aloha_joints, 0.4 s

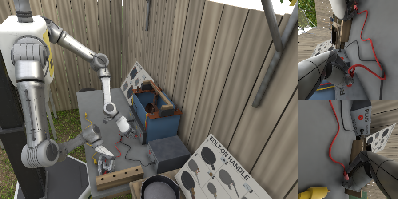R joints -2 41 -59 101 -23 -102 74, 322 -420 13, -33 -63 -71, 89 -46 0, 14, tips 15 29 135, 16 71 135, 7 47 81, -11 43 71. L joints 63 1 -118 67 -19 -38 61, 544 -224 59, 71 0 -71, 0 100 0, 1, tips 16 -38 136, 21 -61 137, 7 -49 68, -12 -46 60. Torso joints 860. Base. Camera 216 -1111 918, 36 77 -52, 93 -37 9
[1.095, 0.018, -2.068, 1.164, -0.326, -0.662, 1.072, 0.01, 0.016, -0.038, 0.136, 0.021, -0.061, 0.137, 0.007, -0.049, 0.068, -0.012, -0.046, 0.060, -0.042, 0.722, -1.037, 1.759, -0.394, -1.777, 1.295, 0.13, 0.015, 0.029, 0.135, 0.016, 0.071, 0.135, 0.007, 0.047, 0.081, -0.011, 0.043, 0.071, 0.860, 0.000, 0.000, 0.000]

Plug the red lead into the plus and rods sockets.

[1.096, 0.017, -2.068, 1.164, -0.325, -0.663, 1.071, 0.00, 0.025, -0.061, 0.127, 0.021, -0.037, 0.127, 0.007, -0.049, 0.067, -0.011, -0.047, 0.060, -0.044, 0.723, -1.037, 1.757, -0.391, -1.771, 1.296, 0.08, 0.015, 0.032, 0.134, 0.016, 0.067, 0.135, 0.006, 0.047, 0.080, -0.011, 0.043, 0.071, 0.859, 0.000, 0.000, 0.000]
